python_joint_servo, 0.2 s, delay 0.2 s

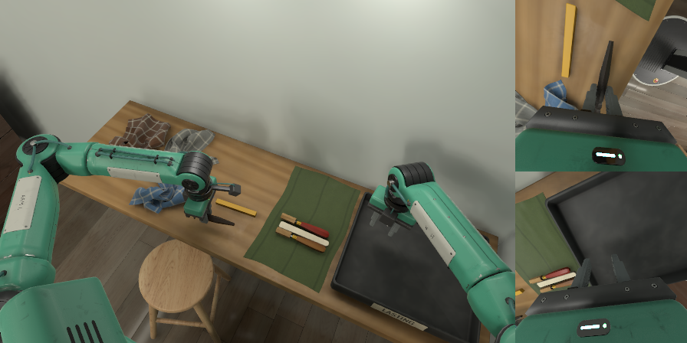R joints 111 41 -118 85 -73 79 -132, 667 -292 106, 0 0 -100, -16 -99 0, 40. L joints 86 42 -86 116 88 -92 -7, 508 154 62, 0 -1 -100, -99 -17 0, 18. Torso joints 576. Base. Camera 133 -191 927, 53 26 -80, 44 -90 0
right.servo_j([1.946, 0.723, -2.051, 1.484, -1.275, 1.379, -2.312])
right.gripper.move(0.040)
left.servo_j([1.507, 0.737, -1.504, 2.023, 1.533, -1.606, -0.115])
left.gripper.move(0.018)
torso.move(0.576)
base.move(0.000, 0.000, 0.000)

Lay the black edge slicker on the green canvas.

right.servo_j([1.941, 0.724, -2.053, 1.487, -1.278, 1.372, -2.310])
left.servo_j([1.517, 0.555, -1.504, 1.888, 1.528, -1.616, -0.127])
left.gripper.move(0.000)
torso.move(0.580)
